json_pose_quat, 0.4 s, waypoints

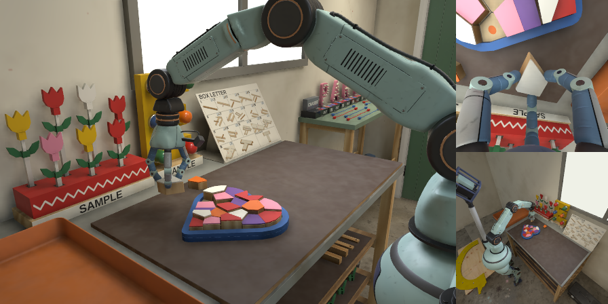R 616 126 123, 1 6 -100, 21 98 6, 42, tips 0 -28 147, 25 15 146, -25 14 146. Base. Camera -70 700 481, 61 -73 -31, -77 -64 -2
{"arm": {"position": [0.616, 0.126, 0.123], "rotation": [0.003, 0.104, 0.994, 0.032], "gripper": 0.042, "thumb": [0.000, -0.028, 0.147], "index": [0.025, 0.015, 0.146], "middle": [-0.025, 0.014, 0.146]}, "base": [0.000, 0.000, 0.000]}

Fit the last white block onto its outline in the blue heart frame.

{"arm": {"position": [0.553, 0.061, 0.113], "rotation": [-0.031, -0.171, 0.984, 0.041], "gripper": 0.027, "thumb": [0.000, -0.023, 0.144], "index": [0.018, 0.011, 0.144], "middle": [-0.019, 0.011, 0.144]}}
